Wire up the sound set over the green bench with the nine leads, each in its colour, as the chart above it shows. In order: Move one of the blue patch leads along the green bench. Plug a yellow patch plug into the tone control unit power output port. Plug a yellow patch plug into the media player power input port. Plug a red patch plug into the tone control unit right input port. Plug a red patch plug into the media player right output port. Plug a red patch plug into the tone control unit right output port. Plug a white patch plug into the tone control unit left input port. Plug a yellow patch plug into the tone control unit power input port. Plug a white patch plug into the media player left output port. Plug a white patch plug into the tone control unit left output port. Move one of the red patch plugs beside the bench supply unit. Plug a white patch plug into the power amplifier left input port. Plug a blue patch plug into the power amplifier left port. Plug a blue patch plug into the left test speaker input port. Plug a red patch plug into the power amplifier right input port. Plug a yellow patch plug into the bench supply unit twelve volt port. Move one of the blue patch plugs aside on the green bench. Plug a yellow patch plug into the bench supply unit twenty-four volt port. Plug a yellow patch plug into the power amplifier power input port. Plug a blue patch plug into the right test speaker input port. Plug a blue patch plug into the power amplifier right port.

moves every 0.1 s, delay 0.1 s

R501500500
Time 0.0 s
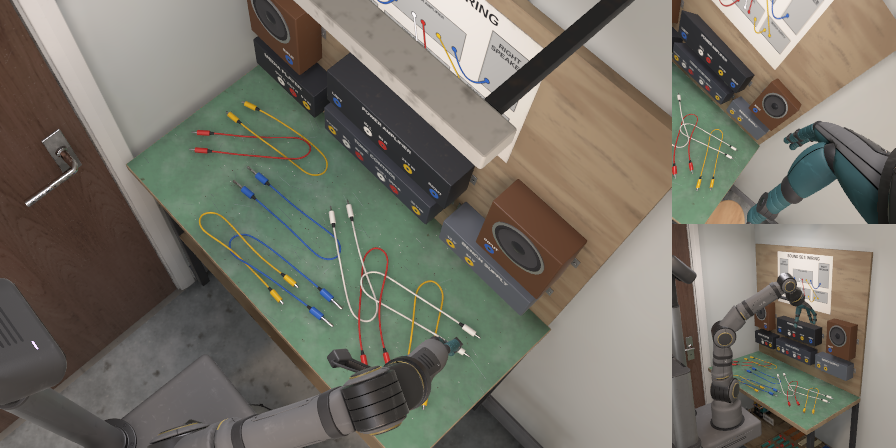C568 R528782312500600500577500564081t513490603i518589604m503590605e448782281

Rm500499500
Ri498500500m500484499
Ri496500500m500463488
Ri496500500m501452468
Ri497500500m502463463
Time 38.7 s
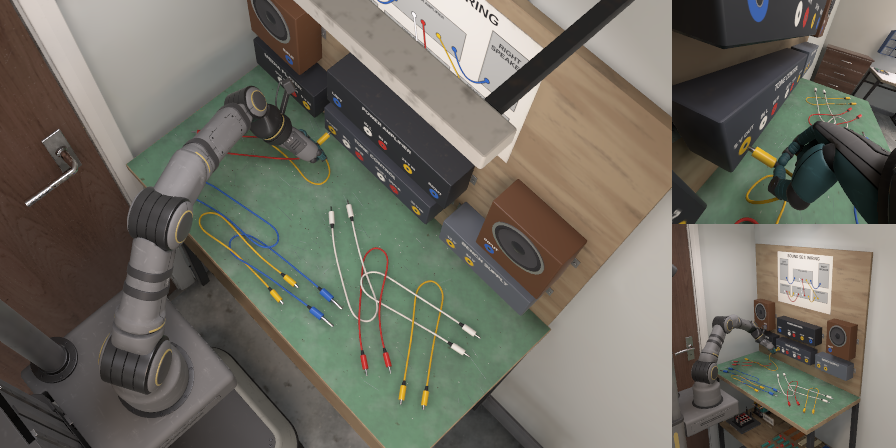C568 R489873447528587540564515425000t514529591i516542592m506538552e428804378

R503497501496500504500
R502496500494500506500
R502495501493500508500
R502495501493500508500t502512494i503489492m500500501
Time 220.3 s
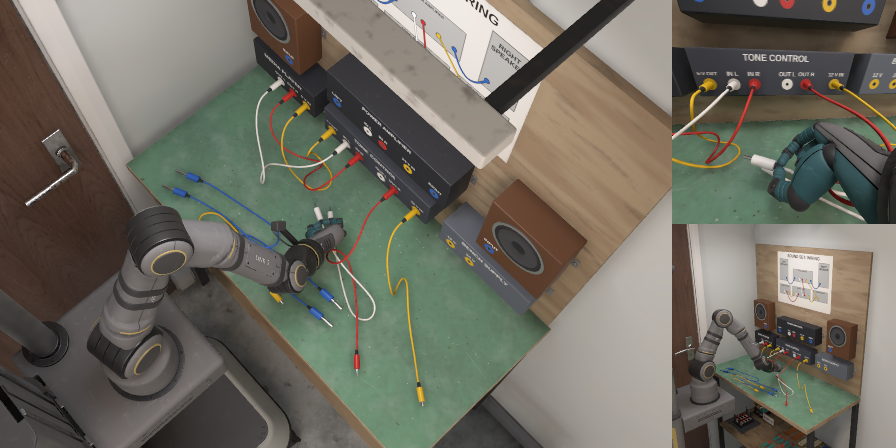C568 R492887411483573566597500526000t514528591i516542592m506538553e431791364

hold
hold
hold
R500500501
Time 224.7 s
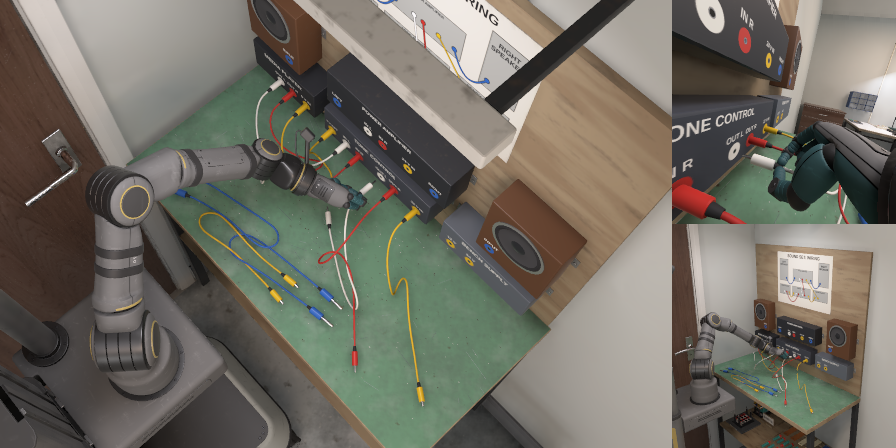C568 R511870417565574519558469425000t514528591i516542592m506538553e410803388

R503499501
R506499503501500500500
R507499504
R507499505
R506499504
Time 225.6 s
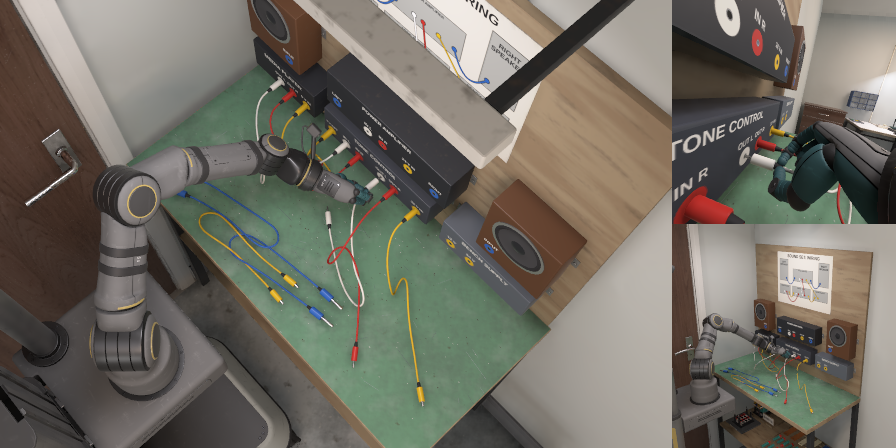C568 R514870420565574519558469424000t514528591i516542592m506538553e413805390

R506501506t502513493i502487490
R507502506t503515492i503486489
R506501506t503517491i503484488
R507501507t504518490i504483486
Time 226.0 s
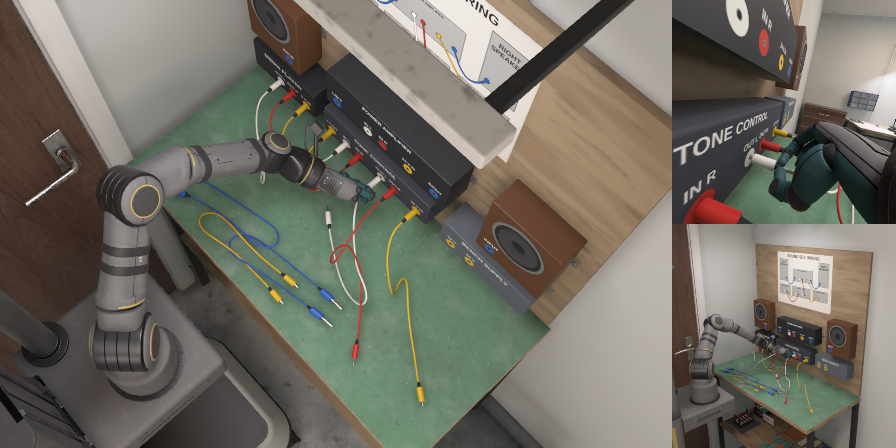C568 R515870421565574519557469424000t513528591i516542592m506538553e414806390

R508502508t504520488i504482484
hold
hold
R503500503
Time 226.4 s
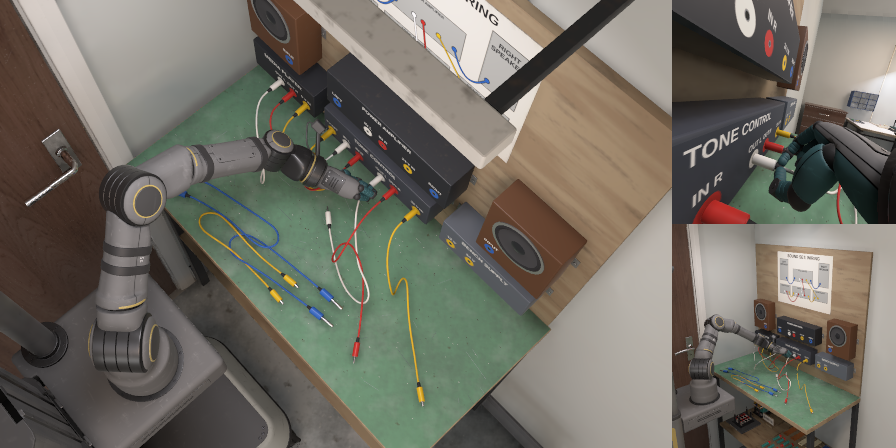C568 R516870422565574519557469424000t513528591i516542592m506538553e415807391

R502499500e496501501
R500499499e495499500
R499499498
hold
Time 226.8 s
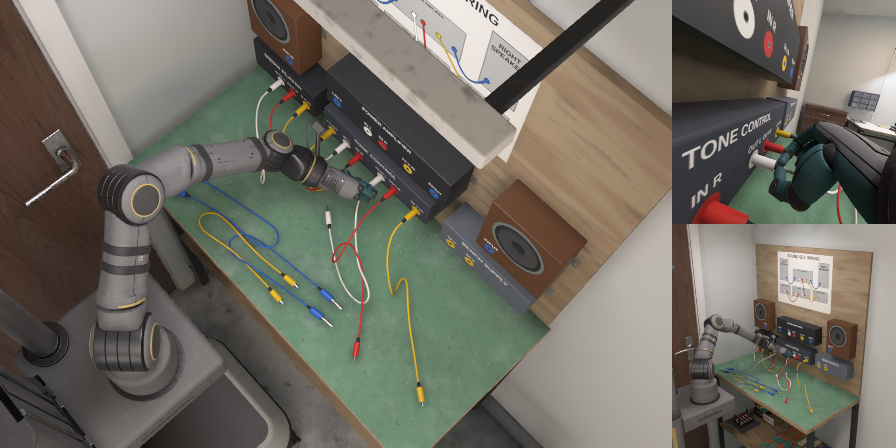C568 R516870422565574520558469424000t513528591i516542592m506538553e414807391

Rt503516491i503485488
Ri504484487
Rt504518489i504483486
Rt504520488i504482484
Rt503518489i504483486
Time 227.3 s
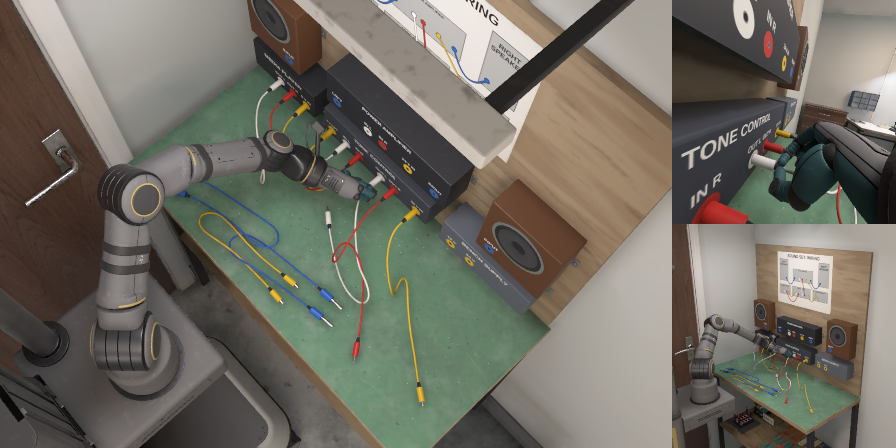C568 R516870422565574519558469424000t513528591i516542592m506538553e414807391

R500500498t503514492i503487489
Rt503512493i503489491
Rt502506496i501498496m500498503
Rt501499499i499509499m500499507
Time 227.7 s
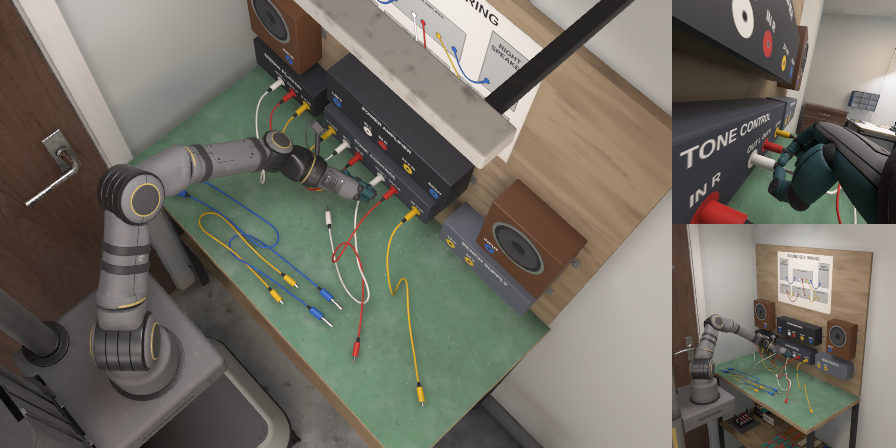C568 R516870422565574519558469424000t514528591i516542592m506538553e414807391

Rt500496500i498513500m500499506
Rt500494501i498514501m500500505
Rt500496500i499508500m499500504
Ri500502500
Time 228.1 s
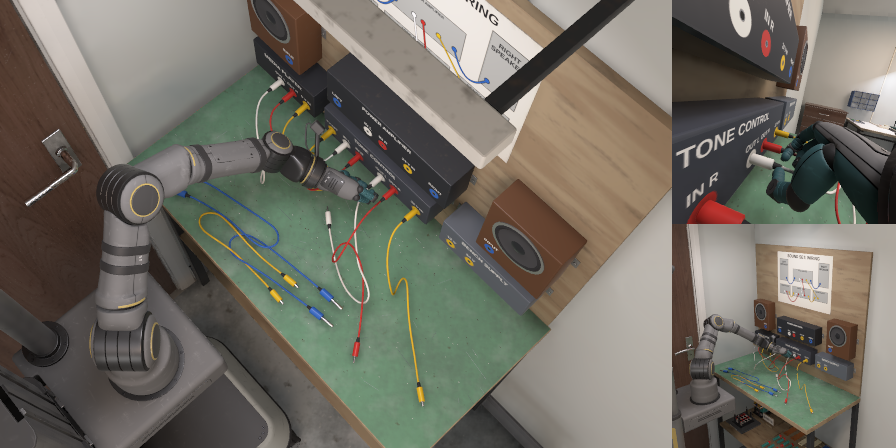C568 R516870421565574519558469424007t514525591i515553592m506536559e414807391

hold
R498495499
R494486497
R491481494498500501500
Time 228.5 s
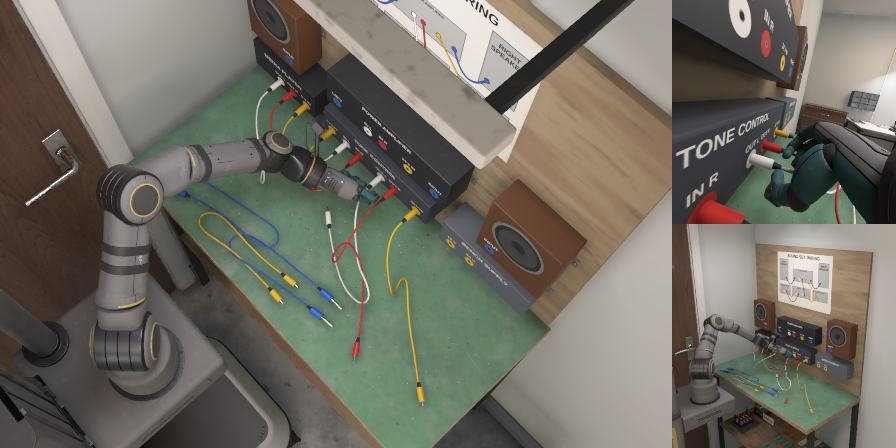C568 R516870421565574519558469424010t515524590i515555592m505536562e414806390

R491483489494500504500
R494490485489499507500
R496497482485498510500
R498502480482497512500
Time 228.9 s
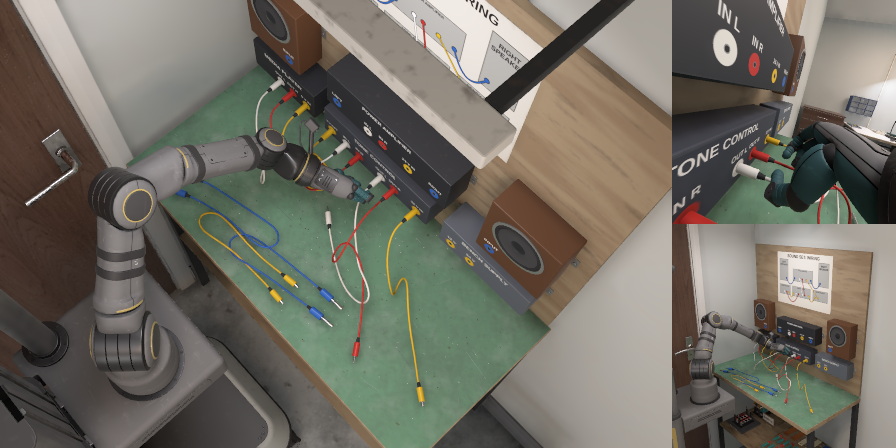C568 R513864418562577515559467427010t515523590i515555592m505536562e412801386

R498504478482497513500
R499504478482497514500
R499504477483497515500
R499505477483496515500
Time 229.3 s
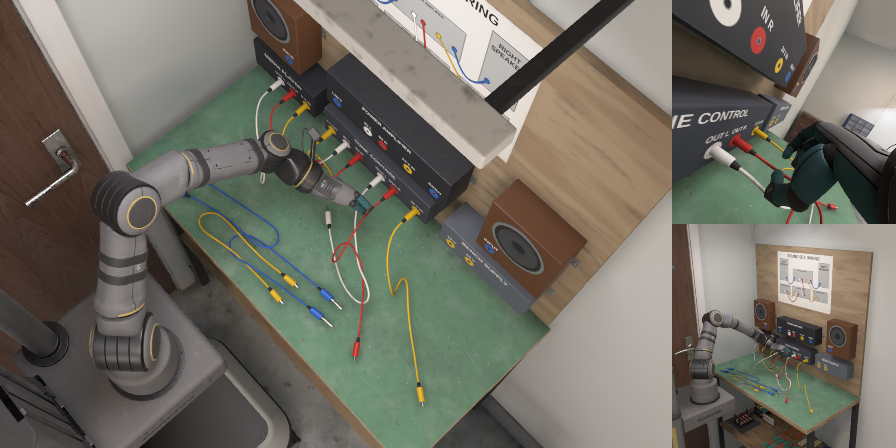C568 R511866410549587499567461437010t515523590i515555592m505536562e415798382

R499505476483495515500e506496493
R498506475484495515500
R498506472485495516500
R497507470485495516500
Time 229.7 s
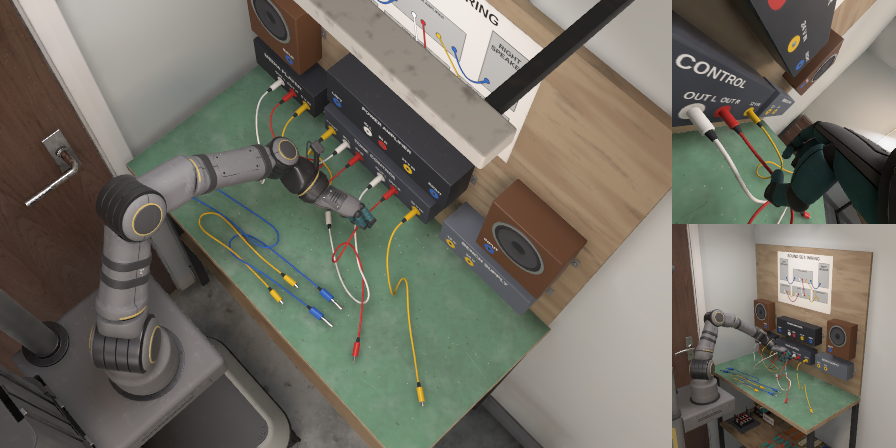C568 R510867403535592484576462447010t515523590i515555592m505536562e418796380

R497507468485494517500
R497508468486494517500
R499508468487494517500
R500509465487493517500
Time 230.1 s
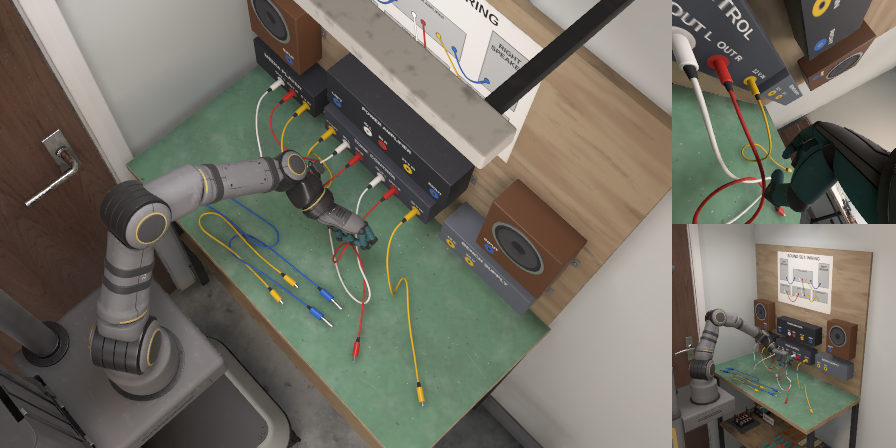C568 R508870390516593467587471461010t515523590i515555592m505536562e421794376

R501511458487493518500
R501514451488493518500
R503515446490493517500
R504516445492493515500e509497490
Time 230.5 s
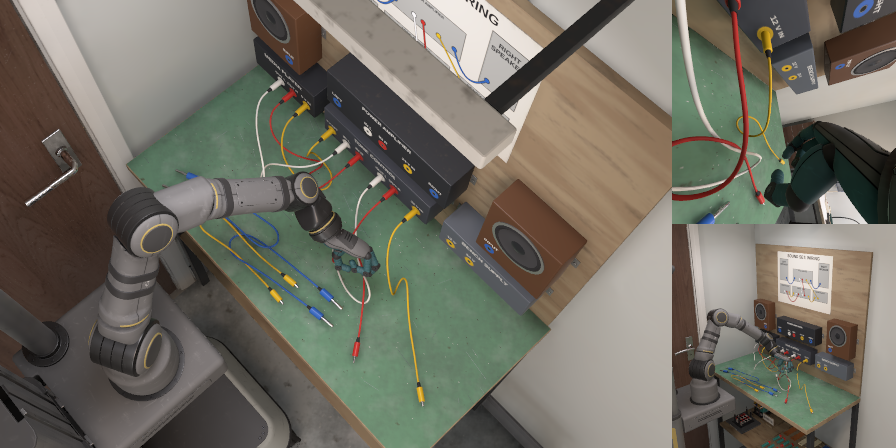C568 R508874376500588453595485472010t515523590i515555592m505536562e424792372

R504516445493495512500
R503519452495496508500
R502524464497498505500
R501526479
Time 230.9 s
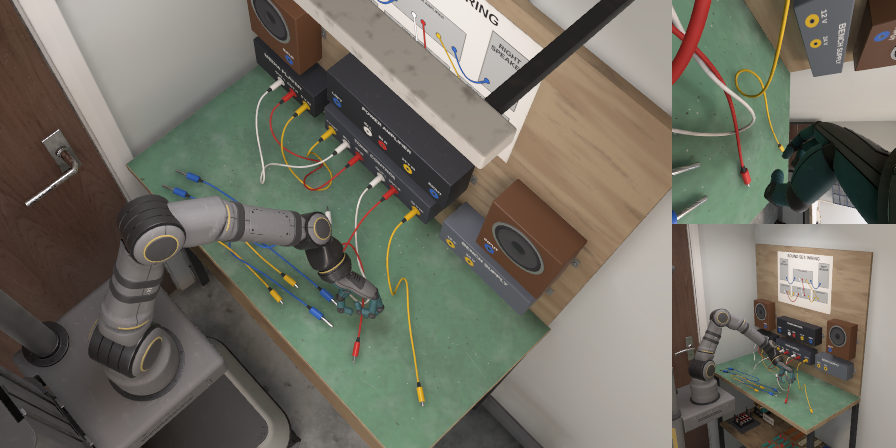C568 R509880357490583445598498480010t515523590i515555592m505536562e428792369

R501523490
R501516497
R500509500
R500505501
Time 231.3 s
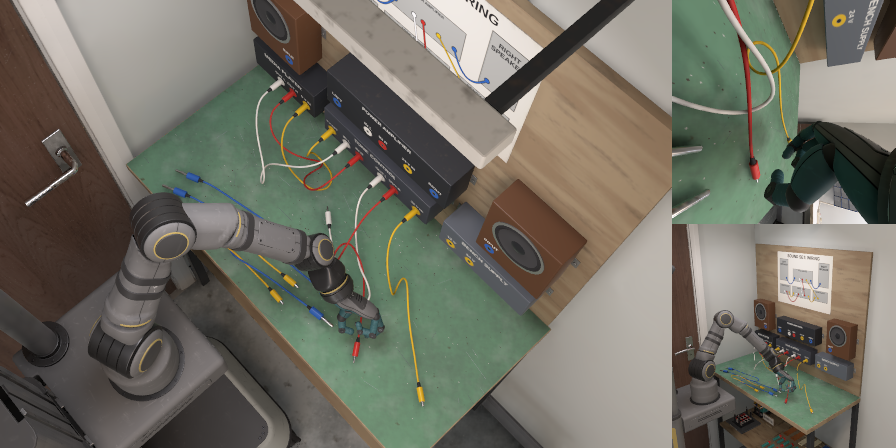C568 R509888351489582444598500481010t515523590i515555592m505536562e431795371

hold
R501501500
hold
hold
R500509499
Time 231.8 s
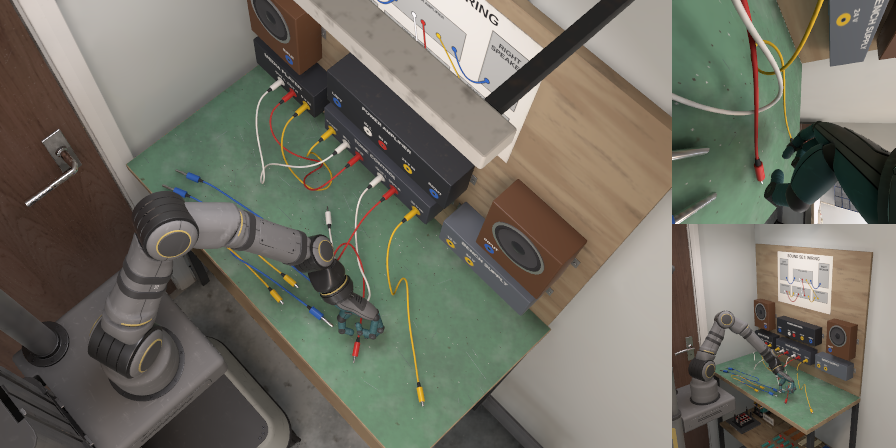C568 R509889351489582444598500481010t515523590i515555592m505536562e432795372

R500516499
R501520498
R501517499500501500500
R501514498
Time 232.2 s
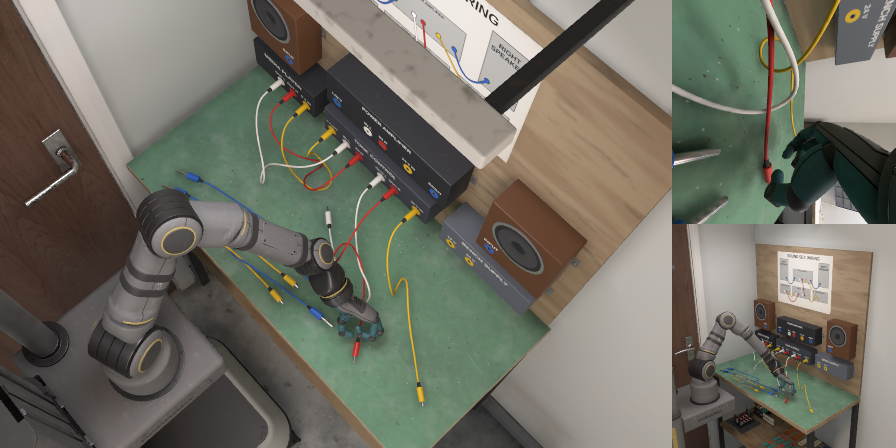C568 R509894351489582444598500481010t515523590i515555592m505536562e433798374

R501511499
R501507499
hold
hold
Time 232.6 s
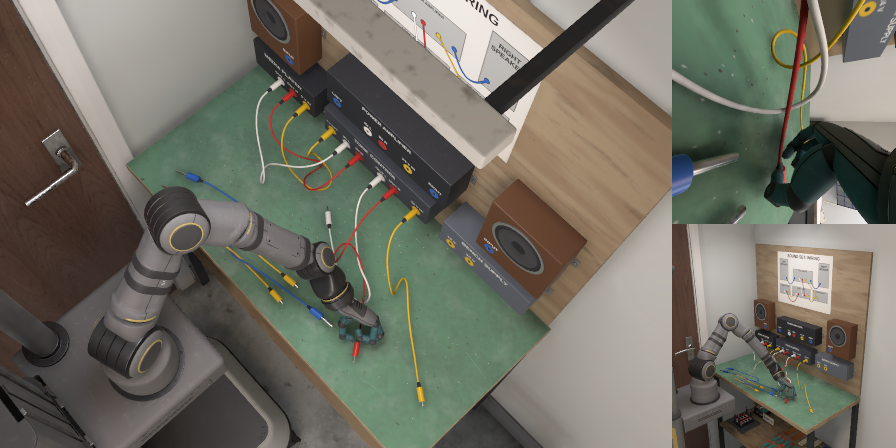C568 R509898350489582444598500480010t515523590i515555592m505536562e435801376

Rt500503500i500497500
Rt500505500i500495500
hold
Ri501495500
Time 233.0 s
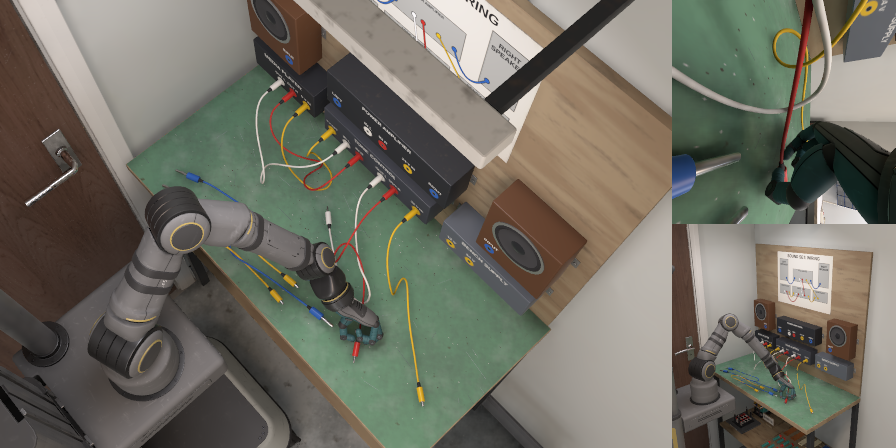C568 R509898350489582444598500480005t515527590i515552592m505536562e435801376

Ri501495500
Rt500501500i501495500
Rt500501500i500495500
Rt500501499i500497498
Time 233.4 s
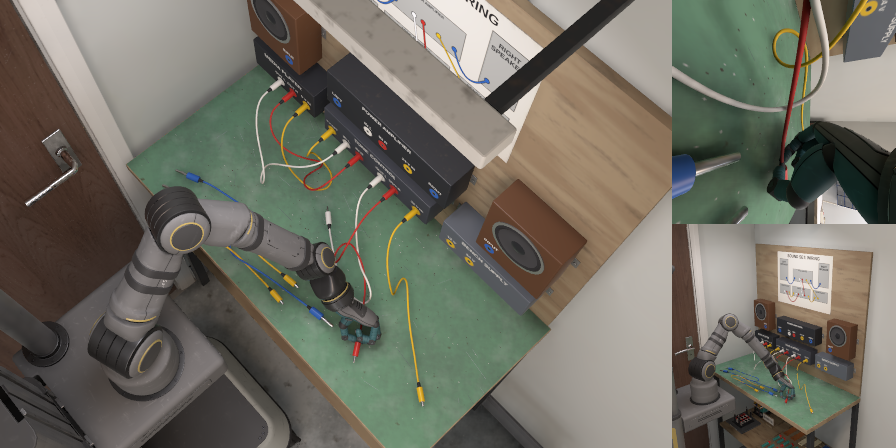C568 R509898350489582444598500480001t515528591i516548592m505536562e435801376

Rt501509495i501491494m500501498
Rt502516490i503486489m501500497
Rt503518489i504484488
R501495500t503519488i504483488m500500497
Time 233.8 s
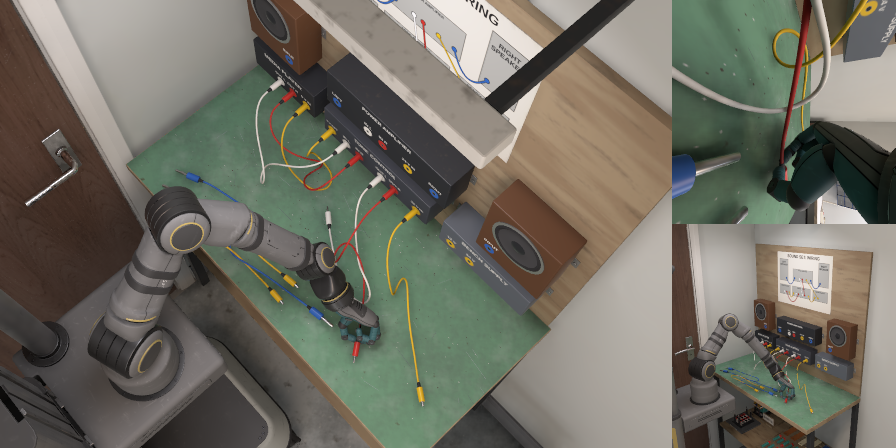C568 R509898350489582444598500480002t515528591i515547592m505537560e435801376

R501490502
R501484504t502519488m500500497e494492495
R501480505e492491494
R502478506
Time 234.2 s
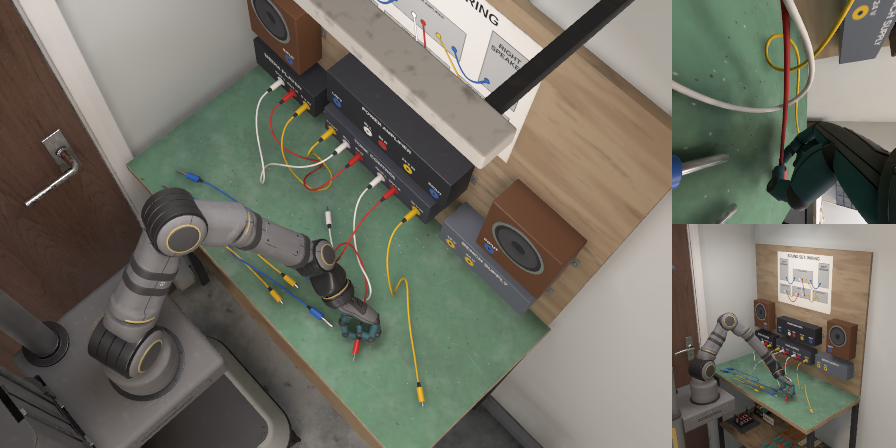C568 R510895351489582444598500480001t515528591i515547592m505536557e434799375

R502479506m500500498
R501485505
hold
Rm500501498
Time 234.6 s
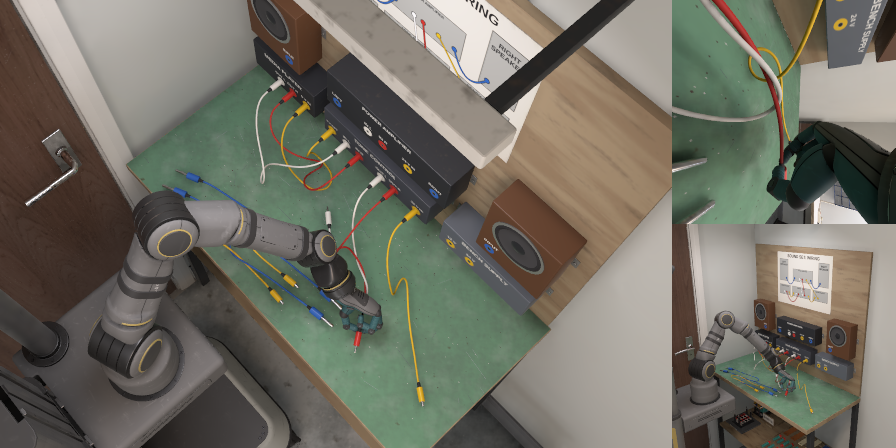C568 R510888353489582444598500480001t515528591i515547592m505536555e432796372

hold
hold
R500503500497498501500
R500507501495496501500
R500511501492494501500
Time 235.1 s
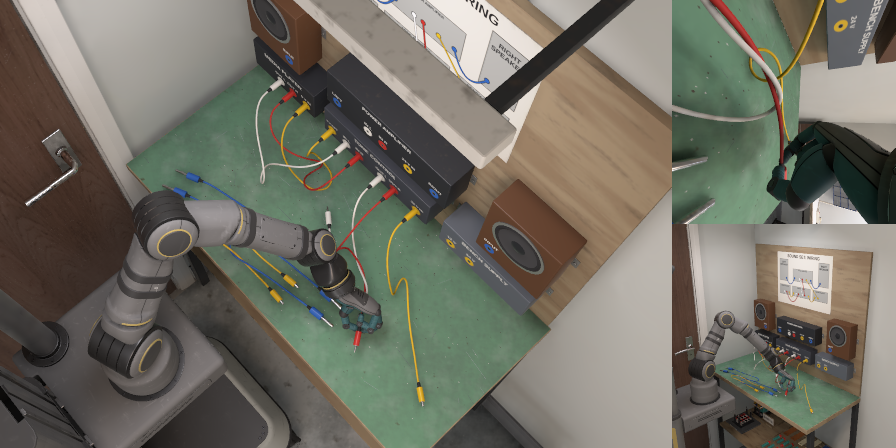C568 R510888353489581442598500481002t515528591i515547592m505537553e432796372

R500513501491493501500
R499514501492494501500
R499513501494496501500
R500513500
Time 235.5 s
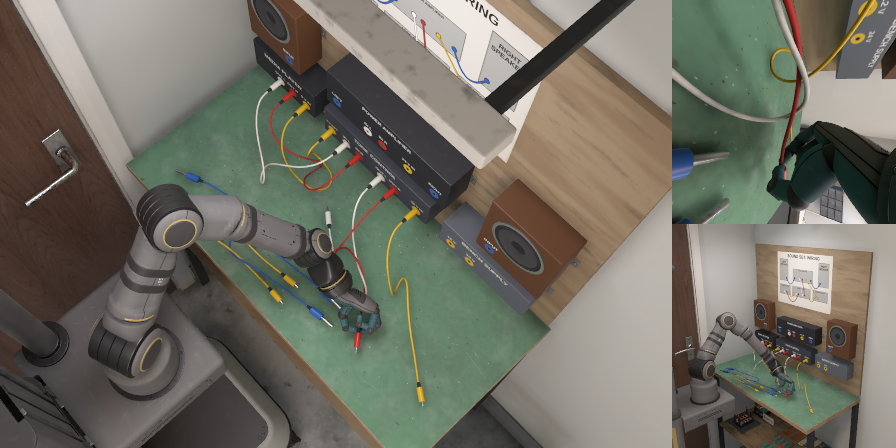C568 R510893353493575434599499488002t515528591i515547592m505537553e432799377

R500514500
R501515500
R500514500t501515491i503486491
Rt500505498i501495498
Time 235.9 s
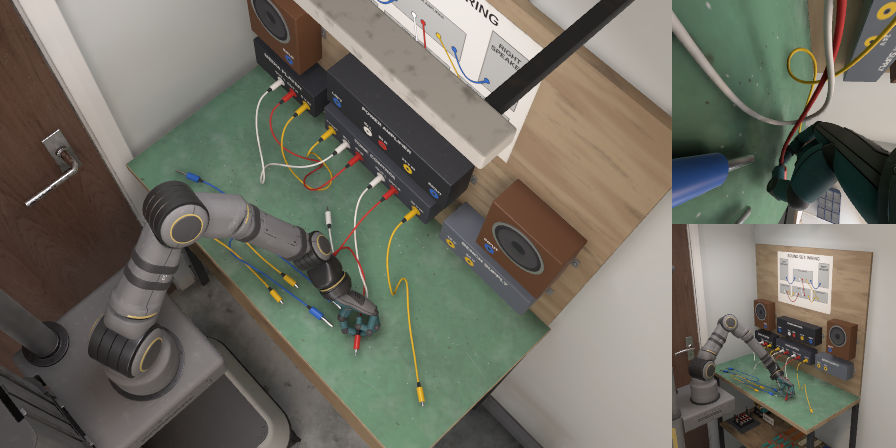C568 R510898354493573432599500489002t515528591i515547592m505537553e434803380

R500504500t500499500i500501500
Rt501498500i500501500
Rt501497500i500502500
Rt501496500i500503500
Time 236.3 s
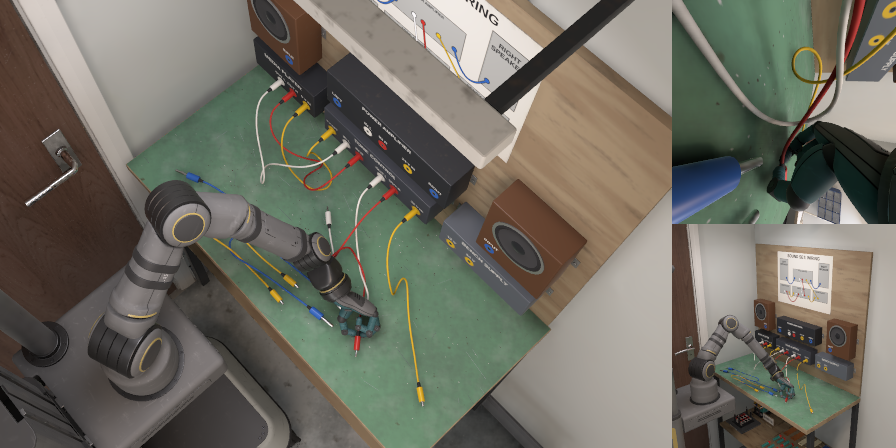C568 R510899353493573432599499489002t515528590i516547592m505537553e435804381

Rt500493501i499509500m500500501
Rt500493501i499510500m500499505
Ri498509501m500498506
Ri499506501m500499506
